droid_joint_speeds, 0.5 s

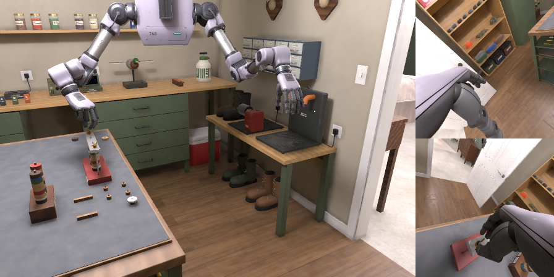R joints 4 37 106 62 -79 -41, 462 -362 190, 0 -1 -100, 62 79 -1, 21, tips 15 28 124, 22 65 125, 5 65 125, -11 40 66, -27 38 60. L joints 24 25 91 25 -78 0, 592 424 254, 0 0 -100, -100 0 0, 96, tips 15 12 123, 26 -105 124, 5 -106 125, -16 -106 122, -40 -102 103. Torso joints 754. Base. Camera 1714 -135 584, -91 20 -36, 21 98 0

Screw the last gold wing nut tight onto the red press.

[0.44, -0.23, -0.57, 0.10, -0.81, -1.25, 0.87, 0.000, 0.011, 0.000, 0.000, -0.008, 0.000, 0.000, -0.008, 0.000, 0.000, 0.000, 0.000, 0.000, 0.000, 0.000, 0.00, 0.00, 0.00, 0.00, 0.00, 0.00, 0.00, 0.000, 0.000, 0.000, 0.000, 0.000, 0.000, 0.000, 0.000, 0.000, 0.000, 0.000, 0.000, 0.000, 0.000, 0.000, 0.000, 0.000, 0.000, 0.000]
